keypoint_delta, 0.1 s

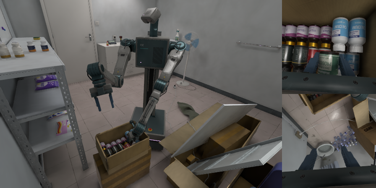R -178 419 612, 25 91 -32, 95 -18 25, 60. L -59 867 808, -34 89 30, 83 13 54, 46. Camera 1354, 1 47 88, 100 -3 0

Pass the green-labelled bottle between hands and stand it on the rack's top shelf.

R500499500 L500499499491499495508502505
